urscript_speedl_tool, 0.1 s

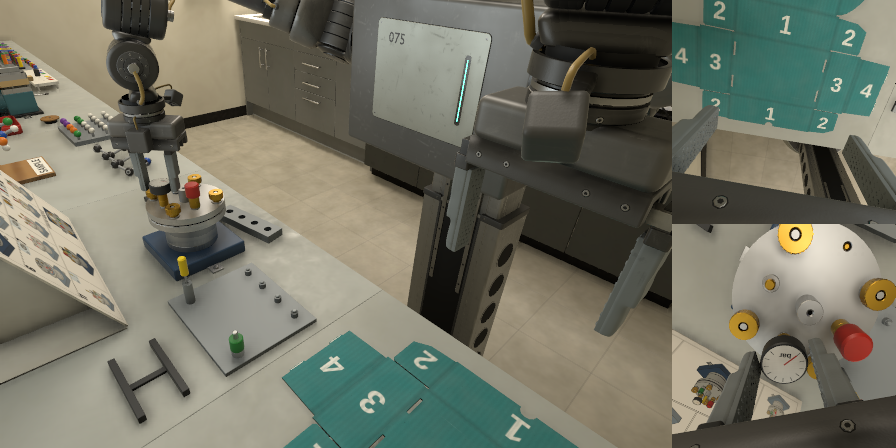R -309 352 681, 0 100 0, 100 0 -4, 44. L 147 193 248, 0 100 0, -65 0 76, 110. Base. Camera 517, 1 53 85, 100 -3 0

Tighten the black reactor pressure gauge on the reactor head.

speedl(in_tool([0.000, 0.000, 0.000, 0.00, 0.00, -2.22]), a=5) # right
rq_move(154) # right
speedl(in_tool([0.000, 0.000, 0.000, 0.00, 0.00, 0.00]), a=5) # left
rq_move(0) # left
set_base([0.000, 0.000, 0.00])
